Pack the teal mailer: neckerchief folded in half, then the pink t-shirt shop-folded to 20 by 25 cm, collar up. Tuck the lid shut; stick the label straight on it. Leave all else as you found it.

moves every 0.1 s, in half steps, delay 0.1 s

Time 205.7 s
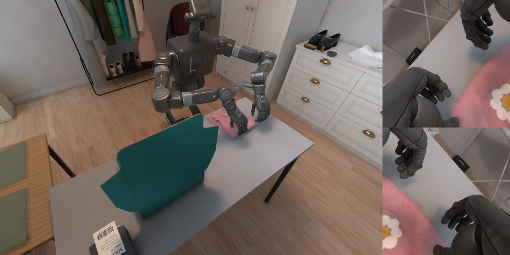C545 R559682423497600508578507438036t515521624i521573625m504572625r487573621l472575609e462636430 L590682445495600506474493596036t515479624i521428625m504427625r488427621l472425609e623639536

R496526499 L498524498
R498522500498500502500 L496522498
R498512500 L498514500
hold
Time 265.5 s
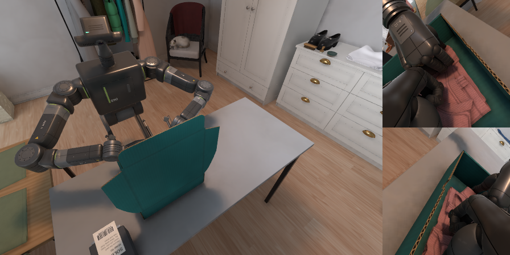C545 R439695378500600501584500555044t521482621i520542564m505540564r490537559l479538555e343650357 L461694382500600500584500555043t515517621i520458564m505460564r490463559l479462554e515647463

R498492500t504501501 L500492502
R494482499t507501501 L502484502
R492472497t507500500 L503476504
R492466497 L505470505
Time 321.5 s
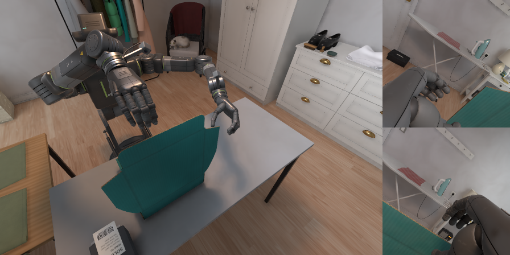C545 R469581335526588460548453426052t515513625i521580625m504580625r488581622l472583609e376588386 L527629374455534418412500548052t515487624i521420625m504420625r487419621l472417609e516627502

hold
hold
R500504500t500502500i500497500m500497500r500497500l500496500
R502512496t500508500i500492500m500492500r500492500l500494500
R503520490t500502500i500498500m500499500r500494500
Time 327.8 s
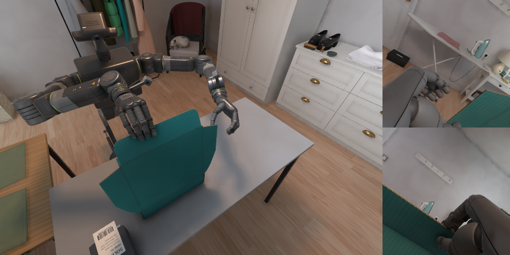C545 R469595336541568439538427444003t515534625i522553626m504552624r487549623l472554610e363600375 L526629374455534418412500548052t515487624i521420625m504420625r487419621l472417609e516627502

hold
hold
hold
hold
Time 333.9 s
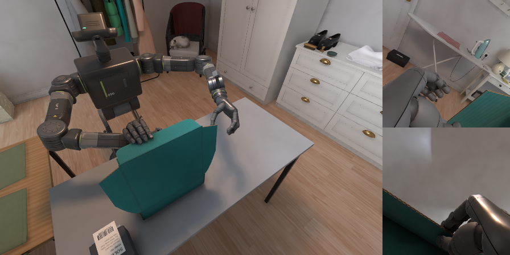C545 R465610343553470420485404525001t515537625i522552626m504554625r487551623l472552609e365633371 L527629374455534418412500548052t515487624i521420625m504420625r487419621l472417609e516627502

R499516496493500495500t501507498i499496499m500498500
R501514496493500493500
R501512496495500495500i500495498
R499510496497500496500t501507498
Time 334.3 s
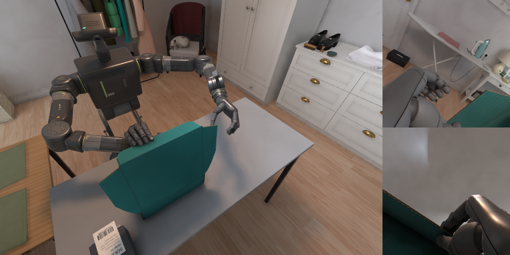C545 R465611342552464422481407531000t515537625i521551626m504553625r487551623l472552609e367635372 L527629374455534418412500548052t515487624i521420625m504420625r487419621l472417609e516627502

hold
hold
hold
R496498499500500500500
hold
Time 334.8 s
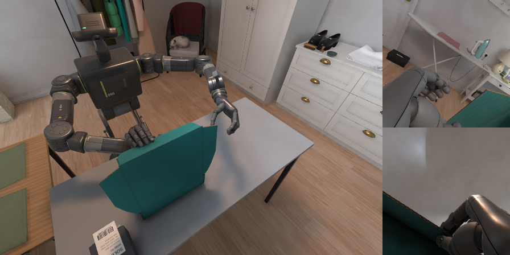C545 R465612342551463423480407532000t515537625i521550626m504552625r487551623l472552609e368635372 L526629374455534418412500548052t515487624i521420625m504420625r487419621l472417609e516627502

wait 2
Rt500507498i499498499
Rt500503499i500499500r501498499
Rt500499500i500501500r500501500
Rm500501500l500501500
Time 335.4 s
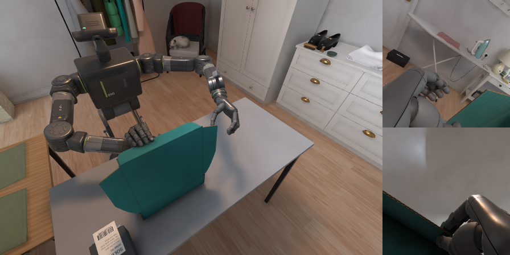C545 R465611342551462423480407532001t515536625i521551626m504552625r487551623l472552609e368635372 L527629374455534418412500548052t515487624i521420625m504420625r487419621l472417609e516627502

Rt500498500i500501500m500502500r500502500l500502500
Rt500498500i500503501m500503500r500502500l500503500
Rt500496500i500506501m500505500r500504500l500505500
Rt500492500i500515499m500509500r500513499l500509500
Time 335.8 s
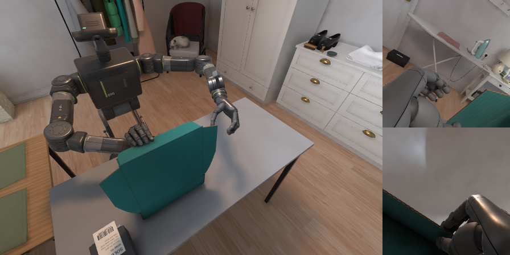C545 R465611342551462423480407532006t515534625i521555627m504556625r487555623l472555609e368635372 L527629374455534418412500548052t515487624i521420625m504420625r487419621l472417609e516627502

Rt500488499i500521496m500514500r500516498l500514500
Rt500485499i500527493m500517500r502523497l501520500
Rt500483499i500520498m500517500r501517499l501524498
Rt500489500i500508502l501517498
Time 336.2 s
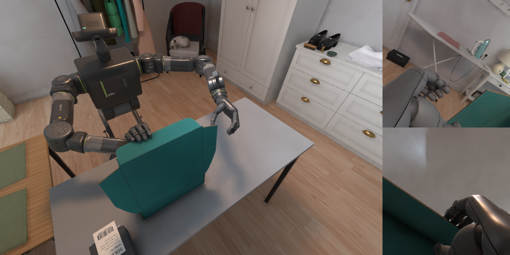C545 R465612342551463423480407532045t515518624i521581622m504575625r488578621l473579609e368635372 L527629374455534418412500548052t515487624i521420625m504420625r487419621l472417609e516627502

Rt500495500i500499503l502513497
R498498502l502508498
Rl500501500
Ri500498500l500494502
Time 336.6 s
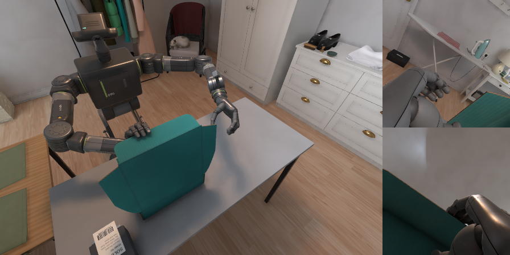C545 R465612342551463423480407531053t515513624i521582625m504580625r488582621l474592606e368635372 L526628374455534418412500548052t515487624i521420625m504420625r487419621l472417609e516627502

Rl499492502
Ri500497500l499493502
hold
Rl499496501
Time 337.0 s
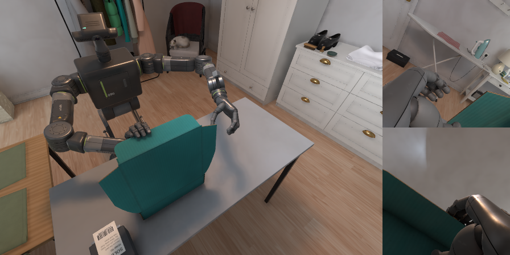C545 R465612342551463423480407531052t515513624i521580625m504580625r488582621l473585609e368635372 L527629374455534418412500548052t515487624i521420625m504420625r487419621l472417609e516627502

Ri499499500l499496501
hold
hold
Ri500501500l500497500
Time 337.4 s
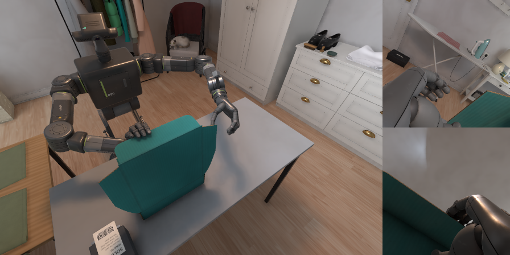C545 R465612342551463423481407532052t515513624i520579625m504580625r488582621l472583609e368635372 L527629374455534418412500548052t515487624i521420625m504420625r487419621l472417609e516627502

hold
hold
hold
R491498509504500501500
R483496520508500503500
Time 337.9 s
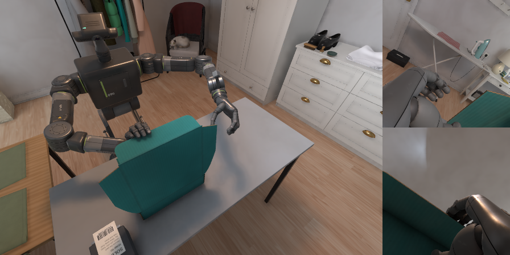C545 R465612342551463422481407531052t515513624i520580625m504580625r488582621l472583609e367635372 L527629374455534418412500548052t515487624i521420625m504420625r487419621l472417609e516627502

R476492529511500505500 L496494501502500498500
R471488535511500507500
R469486536513500508500 L494492499
R469484536513500508500l500501500e469484492 L494494499502500498500
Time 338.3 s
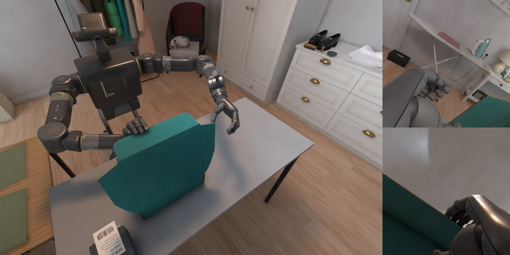C545 R461611348553472420485404524052t515513624i520580625m504580625r488582621l472581609e361634370 L526628374455535418412500548052t515487624i521420625m504420625r487419621l472417609e516627502

R472486533515500508500l500502500e475484493
R476488527517498506500e480486495 L496494499502500498500
R480494518520496505500 L496496499
R483492510522494501500 L496490499502500498500
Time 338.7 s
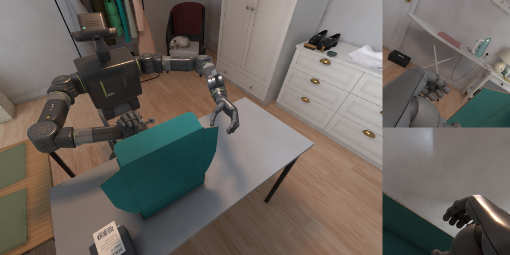C545 R456610354555484418490401513052t515513624i520580625m504580625r488581621l472583609e356631369 L526628374455537419412500548052t515487624i521420625m504420625r487419621l472417609e516626502

R479496503524494499500 L496494499504500499500
R476496499527494497500 L494492499504500499500
R472496494527492497500 L494492499504500499500
R467496490529492498500 L494490499502500496500
